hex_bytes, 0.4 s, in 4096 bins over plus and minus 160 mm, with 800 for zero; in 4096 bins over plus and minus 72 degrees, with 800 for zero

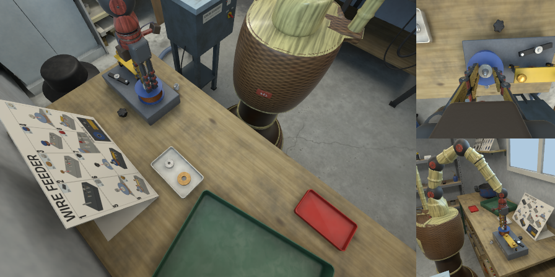R -207 543 485, -1 100 -1, -72 0 70, 35. Camera 1438, 2 90 44, 100 -2 0

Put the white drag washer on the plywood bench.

8377EC56D800800800C3B
